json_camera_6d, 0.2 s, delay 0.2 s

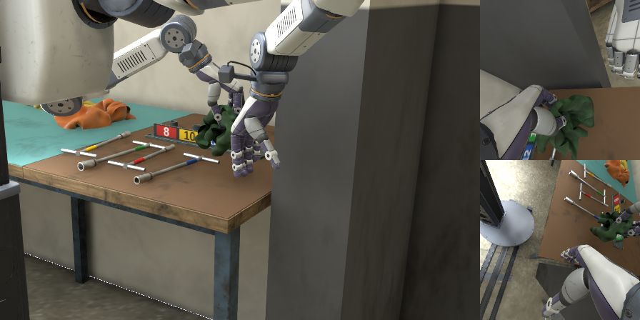R 32 14 1108, 23 97 -1, -57 14 81, 96, tips 15 -12 123, 21 106 124, 4 106 125, -13 107 122, -28 104 102. L -35 -85 1316, -3 95 29, -99 1 -14, 3, tips 17 -41 123, 21 -60 126, 4 -59 125, -13 -53 122, -28 -54 109. Camera 439, 3 -96 -29
{"right": {"position": [0.032, 0.014, 1.108], "rotation": [-0.787, 0.176, -0.591, -0.574, 0.141, 0.806], "gripper": 0.096, "thumb": [0.015, -0.012, 0.123], "index": [0.021, 0.106, 0.124], "middle": [0.004, 0.106, 0.125], "ring": [-0.013, 0.107, 0.122], "little": [-0.028, 0.104, 0.102]}, "left": {"position": [-0.035, -0.085, 1.316], "rotation": [0.133, 0.297, -0.946, -0.991, 0.007, -0.137], "gripper": 0.003, "thumb": [0.017, -0.041, 0.123], "index": [0.021, -0.060, 0.126], "middle": [0.004, -0.059, 0.125], "ring": [-0.013, -0.053, 0.122], "little": [-0.028, -0.054, 0.109]}}

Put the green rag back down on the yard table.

{"right": {"position": [0.032, 0.014, 1.108], "rotation": [-0.787, 0.176, -0.591, -0.574, 0.140, 0.806], "gripper": 0.096, "thumb": [0.015, -0.012, 0.123], "index": [0.021, 0.106, 0.124], "middle": [0.004, 0.106, 0.125], "ring": [-0.013, 0.107, 0.122], "little": [-0.028, 0.104, 0.102]}, "left": {"position": [-0.012, -0.010, 1.336], "rotation": [0.314, 0.287, -0.905, -0.949, 0.065, -0.308], "gripper": 0.000, "thumb": [0.018, -0.060, 0.115], "index": [0.020, -0.044, 0.120], "middle": [0.004, -0.054, 0.123], "ring": [-0.012, -0.052, 0.122], "little": [-0.028, -0.054, 0.109]}}
